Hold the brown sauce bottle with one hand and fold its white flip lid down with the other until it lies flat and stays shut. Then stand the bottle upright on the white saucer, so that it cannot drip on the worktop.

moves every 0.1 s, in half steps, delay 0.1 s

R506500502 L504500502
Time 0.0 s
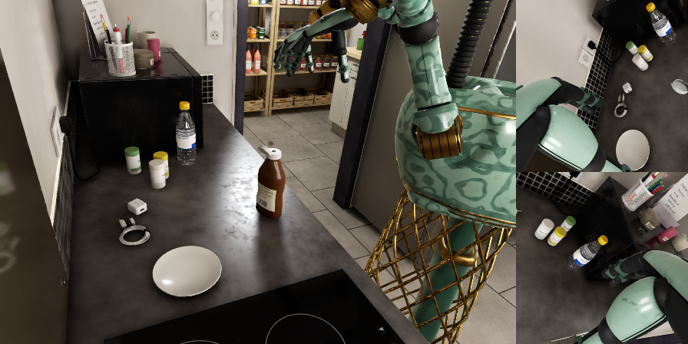C530 R528555491500600500407500537080t513490603i518589604m503590605e603523500 L530538409500600500593500463081t513510603i518411604m503411605e582518434

Rt506503501i500503499m500501500
Rt531522501i501508497m500508499
Rt549548489i503521488m500519496
Rt542569472i504526481m500530487
Rt509575460i504523481m500528483
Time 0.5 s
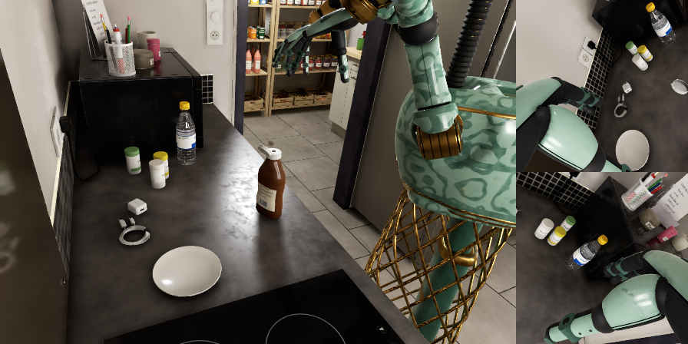C530 R528554491500600500407500537071t553519600i520603598m503603603e603522501 L530538409500600500593500463081t513510603i518411604m503411605e582518434

Rt487555468m500515489
Rt485528482i501504496m500508493
Rt493509494i499500501
Rt497495505i494480515m500485510
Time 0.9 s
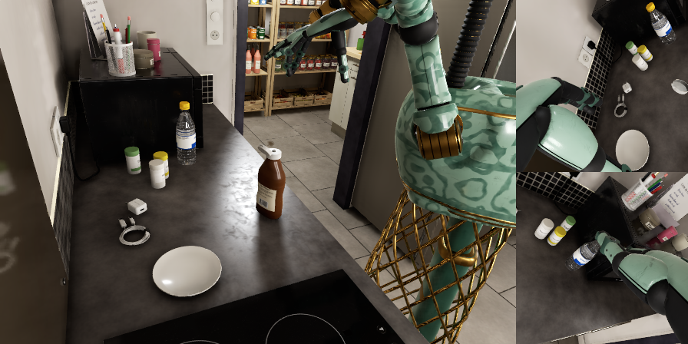C530 R528555491500600500407500537026t554582565i522618585m503625589e603523501 L530538409500600500593500463081t513510603i518411604m503411605e582518434

Rt492482510i492451523m500439515
Rt482470510i494433517m501416487
Rt473463500i498446506m502432462
Rt476469493i500470498m502469461
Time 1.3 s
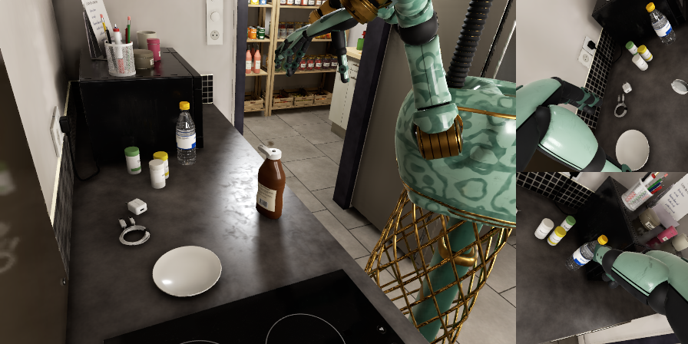C530 R528555491500600500407500537000t539563575i514563608m504552593e603522501 L530538409500600500593500463081t513510603i518411604m503411605e582518434

Rt484480494
Rt492492497i500496499m500499494
Rt496498498i500497499m500500498 Lt500499500i500501500m500501500
Rt498499499i500498499 L500506494504498502500t500495501i500505501m500505500
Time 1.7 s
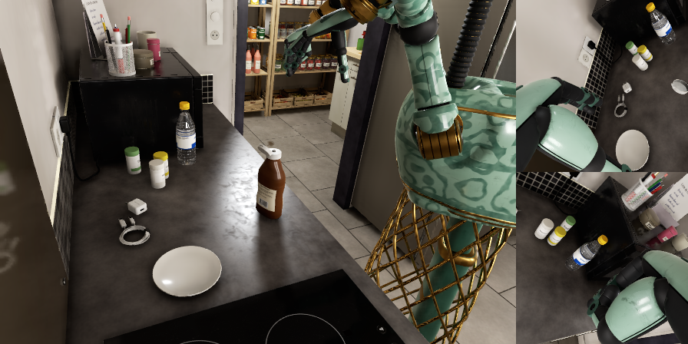C530 R528555491500600500407500537000t519538569i514543605m505536563e603522501 L530538409500600500593500463081t513510603i518411604m503411605e582518434

Rt499499499i500498499 L493516484512492503500t500496501i500505501
L486530473522486503500t500496501i500503501m500501500
Ri500498500 L476544461532480506500t500498500i500501500m500502500
L473556452538478508500t500499500
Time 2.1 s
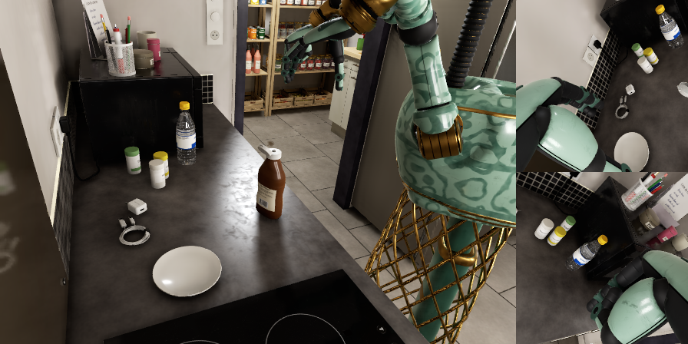C530 R528555492500600500407500537000t518538568i514540604m505537563e603523500 L527542406498600509595504468078t513506604i518416605m503415605e580518431

L471562452541476510500
Ri500501500 L472566456541474510500
L474568460542474508500
L478572467540474508500
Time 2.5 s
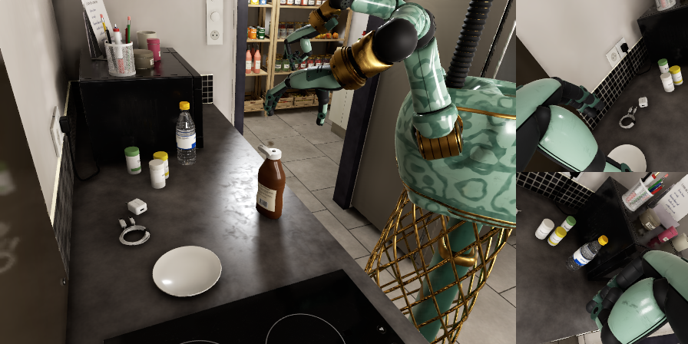C530 R528555491500600500407500537000t518537568i515539604m505537563e603523500 L520555396488591539598518490076t513505604i518416605m503416605e574519421

Ri500499500 L480576473540474508500
L485580481542474508500
Ri500499500 L489584489542474508500
Ri500501500 L496584502540474508500
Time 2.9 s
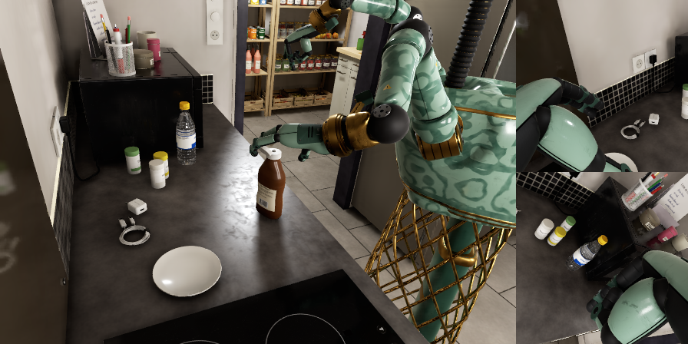C530 R528554491500600500407500537000t518537568i515540604m505537563e603522501 L514572390472573562596523516076t513505604i518416605m503416605e569523408

Ri500501500 L503584514540474508500
L510580529542474508500
L518574541542476508500
L525568552542476508500
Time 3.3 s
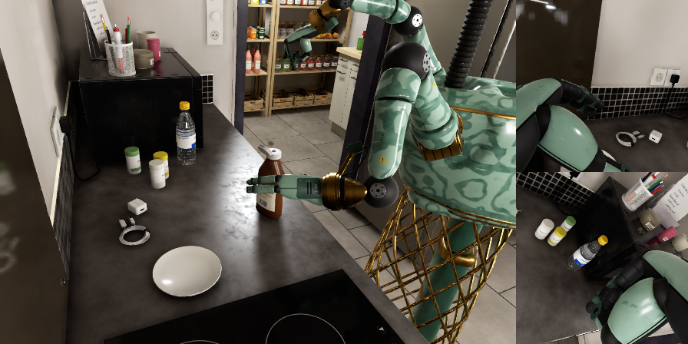C530 R528554491500600500407500537000t518537568i515538604m505537563e603522501 L513592394452545576587519545076t513505604i518416605m503416605e563533392

Ri500501501 L531562558542476508500
L532556562542476506500
L534552566542478506500
Ri500501500 L531540556530484506500
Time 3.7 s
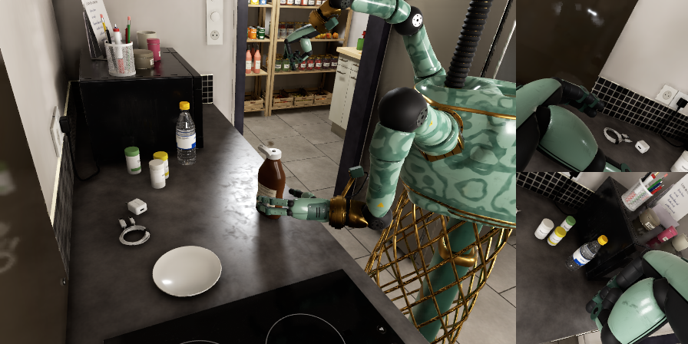C530 R528554491500600500407500537000t518537568i515539604m505537563e603522501 L518604406437520575577507563076t513505604i518416605m503416605e562547381

L524524539512492503500
L520516533
Ri500499500e494506498 L518514533502502502500e521548481
Re492506496 L516512531e506540494
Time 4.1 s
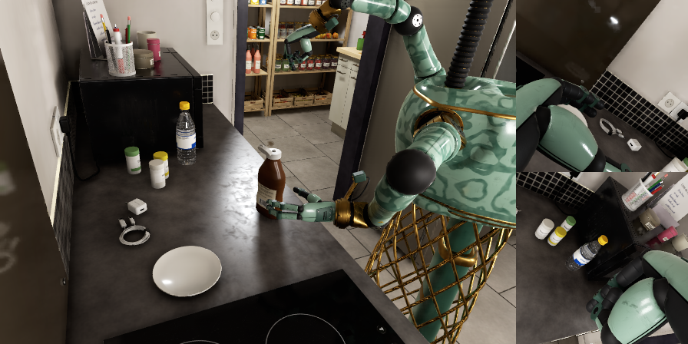C530 R528554491500600500407500537000t518537568i515540604m505537563e603522501 L522610415430508571571500570076t513505604i518416605m503416605e567566370

Ri500499500e490506495 L514512529e481526515
Ri500501500 L516516533
L529524556
L539532580e437570580
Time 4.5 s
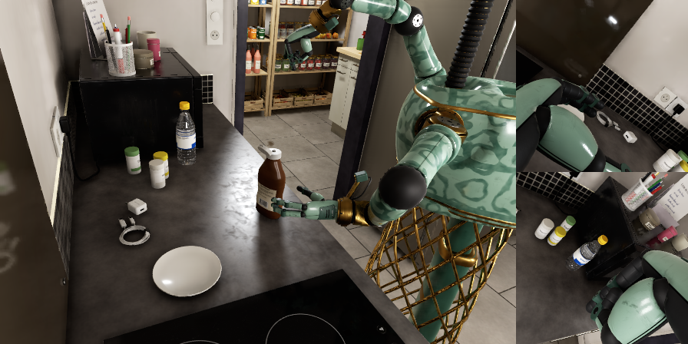C530 R528554491500600500407500537000t518537568i515539604m505537563e603523501 L525613421430507571571500570076t513505604i518416605m503416605e563574373

L540530574e468574562
Ri499501501 L531518550e496554532
L519508523e506528508
L510502505
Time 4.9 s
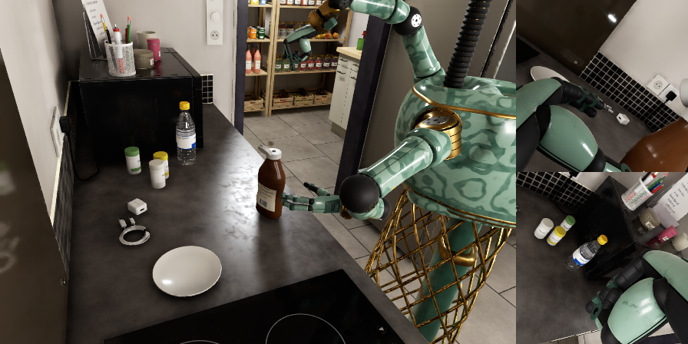C530 R528555492500600500407500537000t518537568i515539604m505537563e603522501 L532618436430507571571500570076t513505604i518416605m503416605e555588387

hold
hold
hold
hold
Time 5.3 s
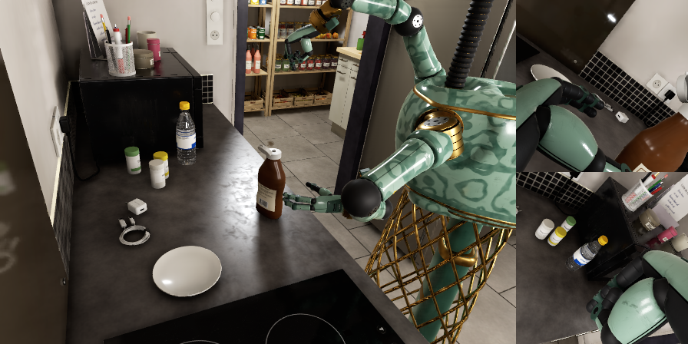C530 R528554491500600500407500537000t518537568i515540604m505537563e603523500 L533619436430507571572500570076t513505604i518416605m503416605e555589387

L506500504
L508500504
L506498504
hold
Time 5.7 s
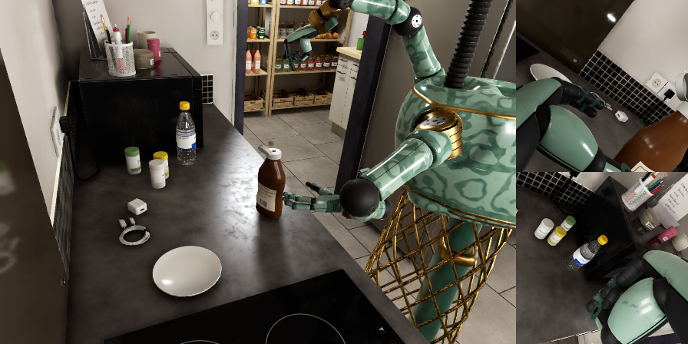C530 R528554492500600500407500537000t518537568i515540604m505537563e603523501 L533619437430507572572500570076t513505604i518416605m503416605e555590388

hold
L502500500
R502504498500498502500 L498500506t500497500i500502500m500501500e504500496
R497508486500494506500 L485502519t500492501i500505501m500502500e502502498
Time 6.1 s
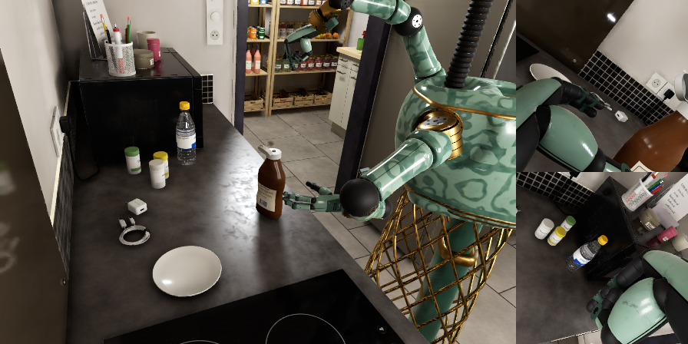C530 R528555491500600500407500537000t518537568i515540604m505537563e603522500 L533619438430507572572500570075t513504604i518417605m503416605e555590387

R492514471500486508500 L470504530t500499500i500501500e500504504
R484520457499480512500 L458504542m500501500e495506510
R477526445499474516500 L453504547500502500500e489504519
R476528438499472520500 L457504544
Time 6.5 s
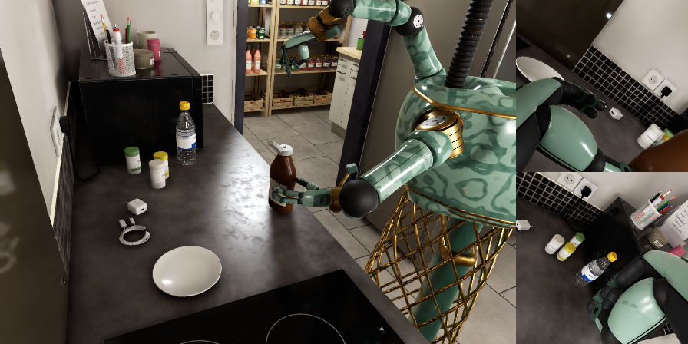C530 R524558483493600500404493526000t518537568i515540604m505537563e603523499 L525620445431507572572500570072t513503604i518418605m503418605e555591389

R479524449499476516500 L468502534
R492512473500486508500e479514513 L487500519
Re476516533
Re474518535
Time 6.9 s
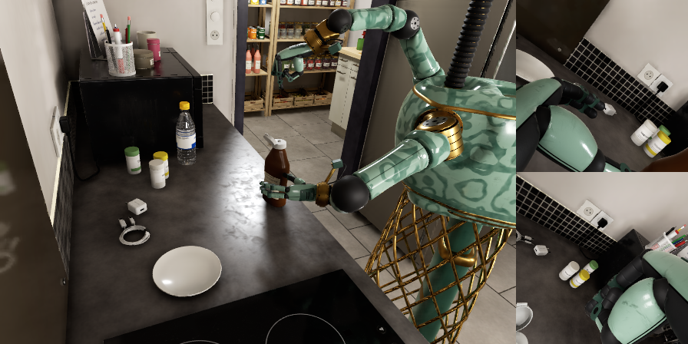C530 R519562474484599498402484511000t518537568i515540604m505537563e600524498 L519620450431507572572500569073t513503604i518418605m503418605e552591394

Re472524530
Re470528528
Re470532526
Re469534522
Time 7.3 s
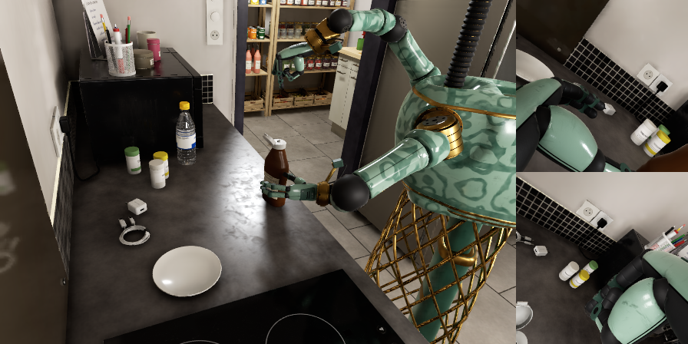C530 R520562474484599498402484512000t518537568i515540604m505537563e594530508 L519620450431507572572500569073t513503604i518418605m503418605e552591394

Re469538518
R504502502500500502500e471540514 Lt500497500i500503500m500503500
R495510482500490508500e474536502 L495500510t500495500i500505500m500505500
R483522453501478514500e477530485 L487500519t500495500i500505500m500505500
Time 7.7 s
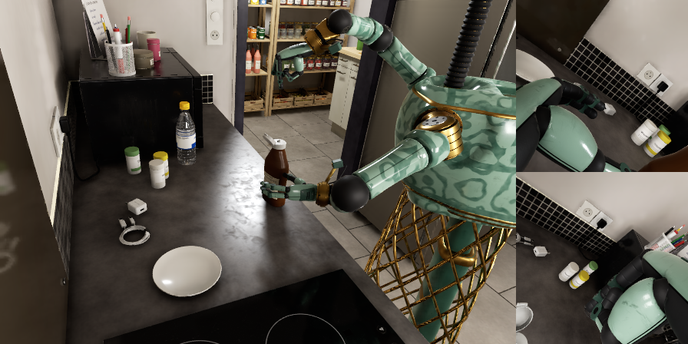C530 R519563472482598497402482509000t518537568i515540604m505537563e589537511 L519620451431507572572500569068t513501604i518421605m504420605e552591394

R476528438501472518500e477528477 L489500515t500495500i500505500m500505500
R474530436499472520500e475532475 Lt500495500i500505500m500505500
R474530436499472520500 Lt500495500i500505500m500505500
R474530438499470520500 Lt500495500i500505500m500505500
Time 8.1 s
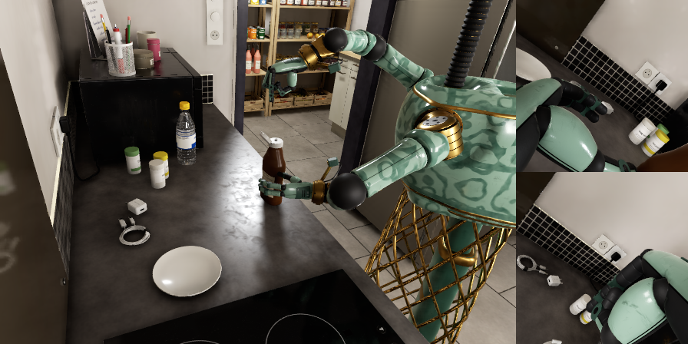C530 R512569460471595493405470491000t518537568i515540604m505537563e586541508 L517621453431507572572500569057t513496604i518426605m504426605e552591396

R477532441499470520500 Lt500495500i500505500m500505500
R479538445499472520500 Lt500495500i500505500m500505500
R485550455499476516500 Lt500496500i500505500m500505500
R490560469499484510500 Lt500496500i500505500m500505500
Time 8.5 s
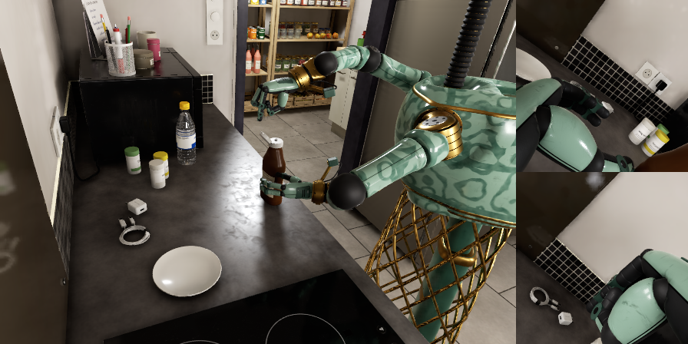C530 R506577446460590485414457471000t518537568i515540604m505537563e582548502 L517620453431507572572500569045t513490604i518432605m504432605e552591396

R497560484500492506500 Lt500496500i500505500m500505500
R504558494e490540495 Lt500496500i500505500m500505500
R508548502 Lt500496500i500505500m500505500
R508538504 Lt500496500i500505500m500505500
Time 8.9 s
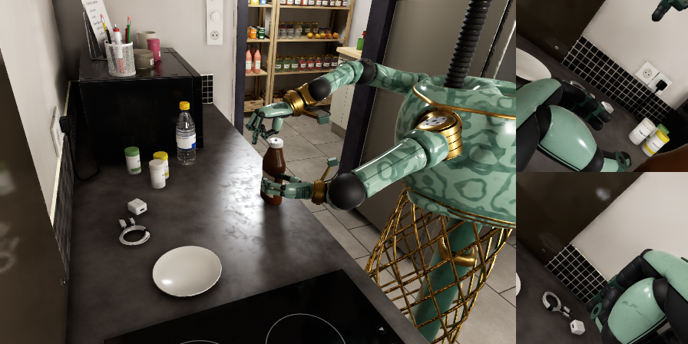C530 R504591442458589483418454466000t518537568i515540604m505537563e579558500 L517620453431507572572500569033t513485604i518439605m504439605e552591396

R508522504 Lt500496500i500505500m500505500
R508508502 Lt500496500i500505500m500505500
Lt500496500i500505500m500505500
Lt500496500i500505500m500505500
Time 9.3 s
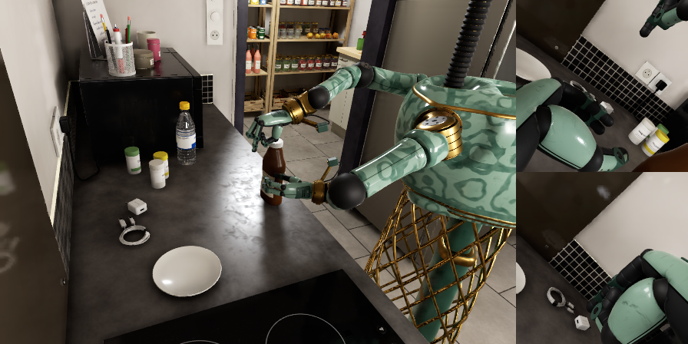C530 R504594443458589483418454466000t518537568i515540604m505537563e579559500 L517620453431507572572500569023t513481605i518445605m504445605e552591396

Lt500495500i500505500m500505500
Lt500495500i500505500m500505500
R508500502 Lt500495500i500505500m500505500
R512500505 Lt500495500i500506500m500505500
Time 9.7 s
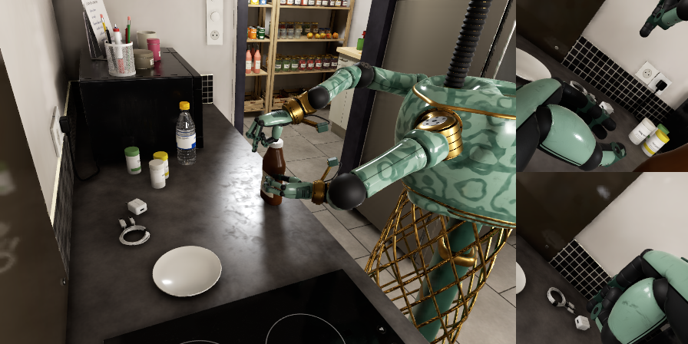C530 R504594442458589483418454466000t518537568i515540604m505537563e579559500 L517620453431507572572500569013t513476605i518450606m504450605e552591396

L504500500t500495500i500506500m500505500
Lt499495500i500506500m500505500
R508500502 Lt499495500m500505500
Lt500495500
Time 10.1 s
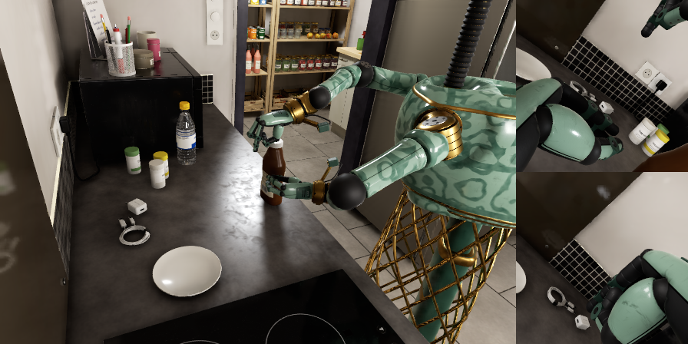C530 R505594443458589483418454466000t518537568i515540604m505537563e579559501 L517621453431507572572500569000t513469605i518458606m504457606e552591396

Lt500496500i500500499m500500499
L506498496500504500500t500507499i500487500m500488499
L515498487500510500500t500516499i501483500m500480500
L521496481500512500500t500523499i500472500m500478500
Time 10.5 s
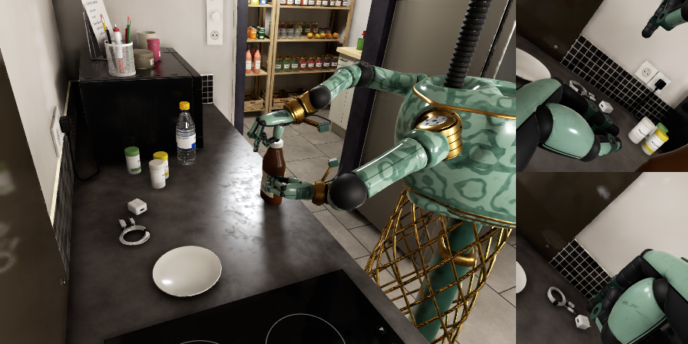C530 R505594443458589483418454466000t518537568i515540604m505537563e579559501 L517620452433507574574500567005t512470605i518454606m504452605e552591395

L523496481500514500500t500527500i500471500m500473500
L525496483500514500500t500522500i500476499m500478500
L527496490500514500500i500487499
L528496498500516500500
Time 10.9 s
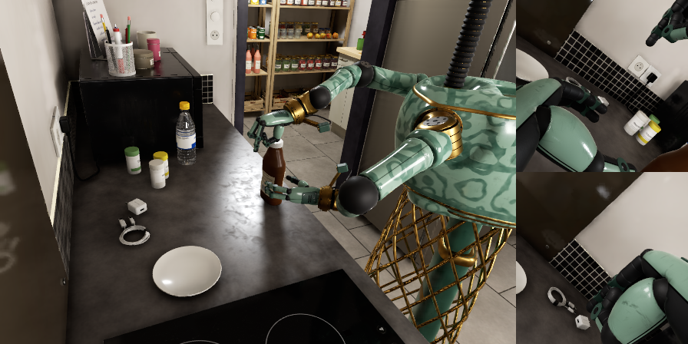C530 R505594443458589483418454466000t518537568i515540604m505537563e579559501 L522620448441507580581500559065t512499605i518422605m504422605e554588388

L528496504500516502500
L525496510500514502500
L523496513500514500500m500499500
L517496511500510500500t500502500i500498500m500497500
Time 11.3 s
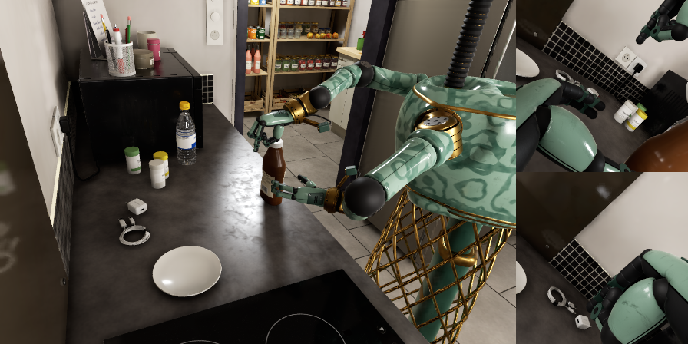C530 R505594443458589483418454466000t518537568i515540604m505537563e579559502 L528619449450507587587500550072t512503604i518419605m504419605e556587384

L510498507
hold
hold
hold
L493502520t500498500i500501500m500501500
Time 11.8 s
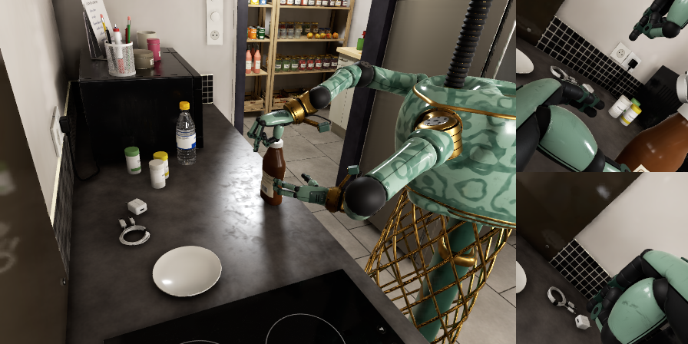C530 R505594443458589483418454467000t518537568i515540604m505537563e579559501 L529619450453507588588500547076t512505604i518417605m504416605e556586384

L484504537m500502500
L477504553
L472504562m500501500
L473504558
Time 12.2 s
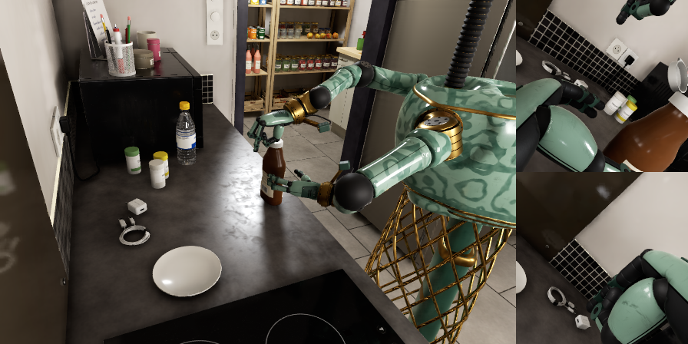C530 R505594443458589483417454467000t518537568i515540604m505537563e579559502 L524620461453507588588500547073t512503604i518418605m504418605e551588393

R506500504 L477502549t500495500i500505500m500504500
R501498516500502498500 L484502539t500494500m500505500
R496498532500506496500 L490502529i500505500m500505500
R494500542502508496500 L497500516t500495500i500505500m500505500
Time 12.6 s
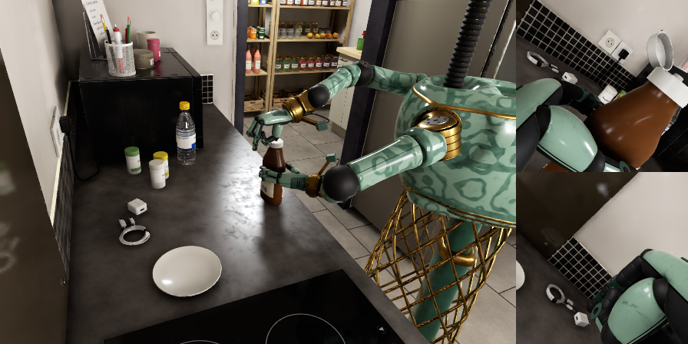C530 R504593445459590484417456468000t518537568i515540604m505537563e579559502 L519620469453507588588500547064t513498604i518422605m504422605e549589400

R493500544502508494500 Lt500495500i500505500m500505500
R493498546502510494500 Lt500495500i500505500m500505500
R495498546502510494500 Lt500495500i500505500m500505500
R501500546502508494500 Lt500501500i500505500m500505500
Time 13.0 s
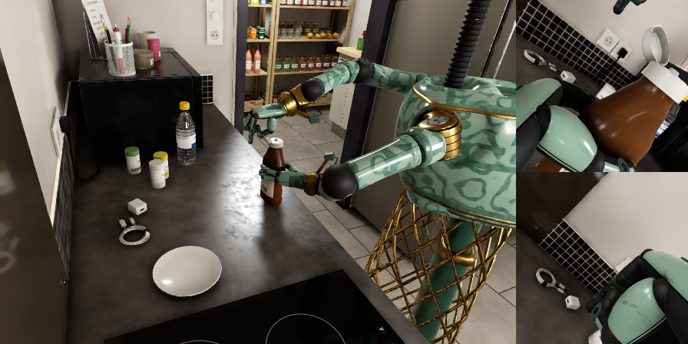C530 R501593456462592488412460474000t518537568i515540604m505537563e579557506 L519620470453507588588500547052t513493604i518429605m504428605e549590402

R510500543502508496500 L502500500t500501500i500505500m500505500
R520500533 Li500505500m500505500
R525500523e502502528 Li500505500m500505500
R519500513 Li500502500m500505500
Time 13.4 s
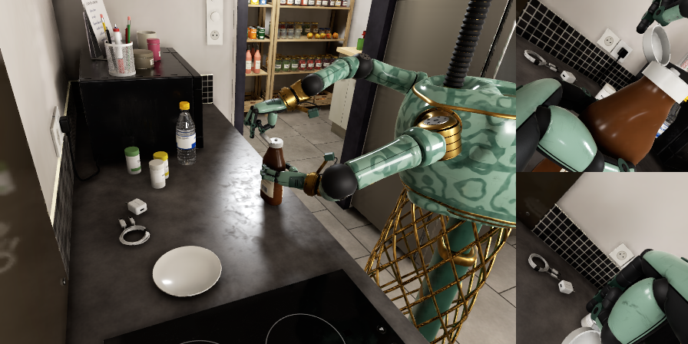C530 R503593464463593490411462476000t518537568i515540604m505537563e580555513 L519621470453507588588500547049t513495604i518434605m504434605e549590401

Lt500498500m499500500
Lt501489500i500505500m500501500
Lt501480499i499510499m500504499
Lt501476497i499514497m500507498
hold
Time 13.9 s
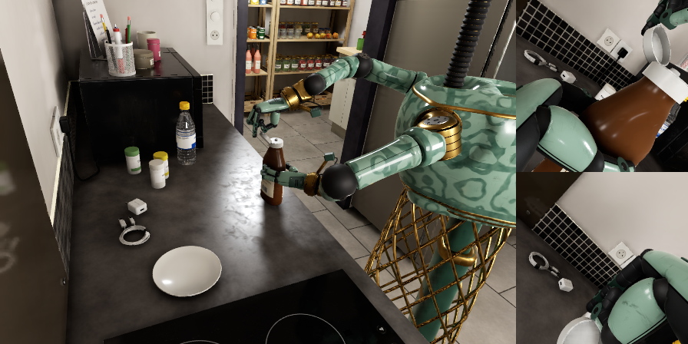C530 R504593464463593490411462476000t518537568i515540604m505537563e581555514 L519621470453507588588500547045t513493605i518435606m503434605e549590402

R504502500 Lt501477497i500516497m500509498
Lt501477496
R504500500
hold
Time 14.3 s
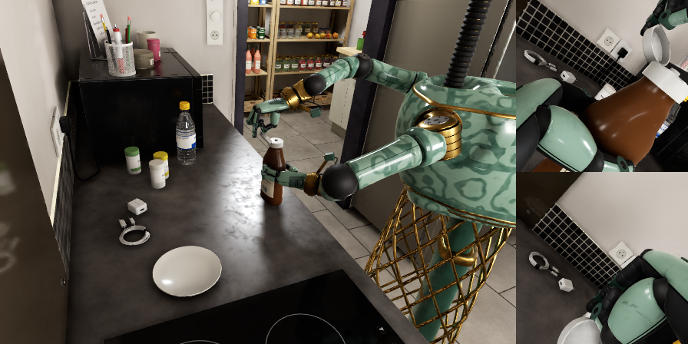C530 R504593464464593490410462476000t518537568i515540604m505537563e581556514 L519621470453507588588500547045t513493605i518435605m503435605e549590401

hold
hold
R518500507
R529498514
R537496520
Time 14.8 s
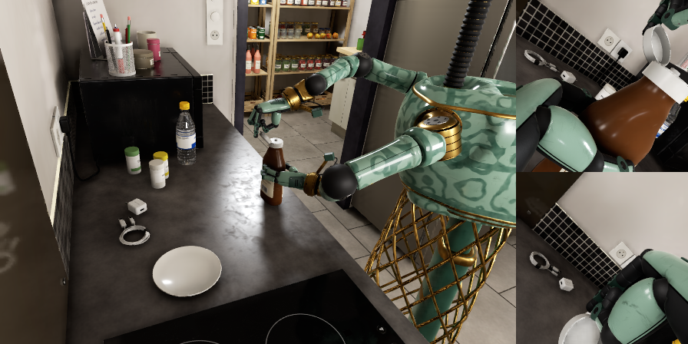C530 R506593465463593490411462476000t518537568i515540604m505537563e581554516 L519621470453507588588500547045t513492604i518435605m503435605e549590402

R541494522i500499500
R545494521i500499500
R545498521
R543502523i500501500
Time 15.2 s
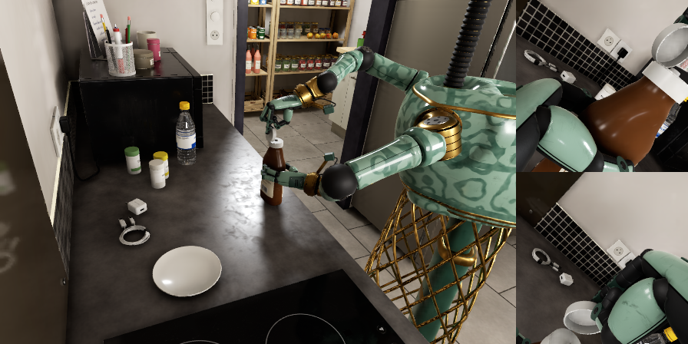C530 R515592469463592490411462476000t518537568i514540605m505537563e585552525 L519621470453507588588500547045t512492604i518435605m503435605e549590401

R541506520
R533510516i500501500
R525514511
R516518507i500501500
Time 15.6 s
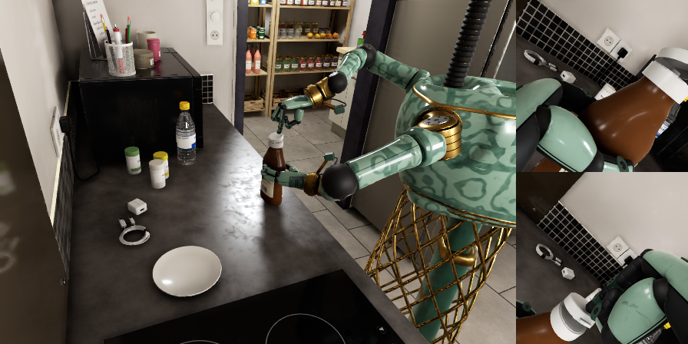C530 R522594473463592490411462476000t518537568i515539604m505537563e588552530 L519621470453507588588500547045t512492604i518435605m503435605e549590401

R506520502
R504518502i500501500
R504520502500500498500
hold
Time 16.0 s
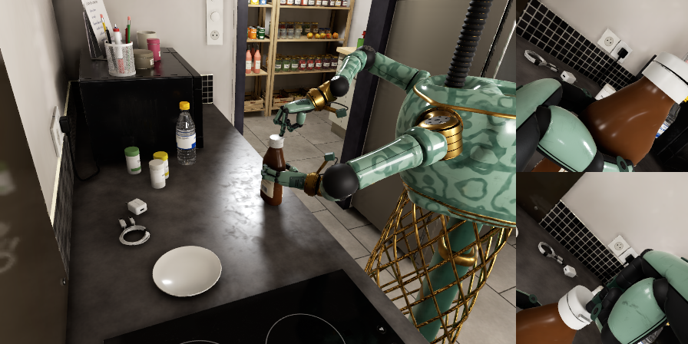C530 R523596473463592490411461476000t518537568i515539604m505537563e588553531 L519620470453507588588500547045t512492604i518435606m503435605e549590401

hold
R498490502
R500460502 L502498502
R508430504i500501500 L502486502
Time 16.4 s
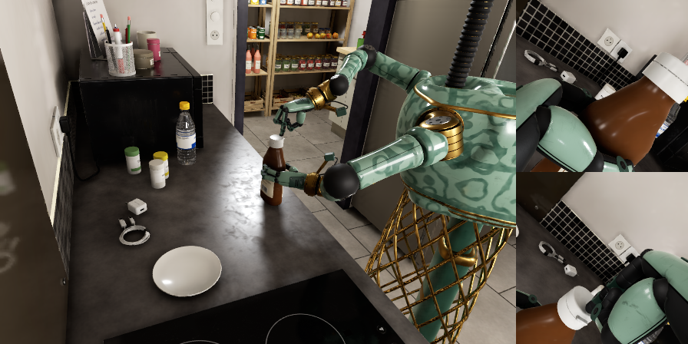C530 R522592473464593490410463476000t518537568i515538604m505537563e588550530 L518621470453507588588500547045t512492604i518435606m503435605e549589401

R523418511i499500500e526458508 L506470502
R545424521i499500500e535466524 L508452500
R562438530i500501501 L508442500t506477497
R562456532i500502501 L506446500e499476484
